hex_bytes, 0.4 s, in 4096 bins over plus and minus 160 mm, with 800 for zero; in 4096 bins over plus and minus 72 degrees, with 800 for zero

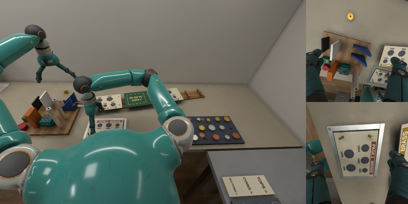R -249 579 445, 4 100 -2, -7 2 100, 126, tips 0 -83 141, 12 82 142, -12 82 142. L -500 462 643, 0 100 0, 96 0 27, 126, tips 0 88 137, 12 -87 138, -12 -87 138. Base. Camera 651, 4 68 73, 100 -6 0

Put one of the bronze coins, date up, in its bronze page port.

7FD7FD793800800800000800800800800800800800800800800800800800800800000800800800800800800800800800800800800
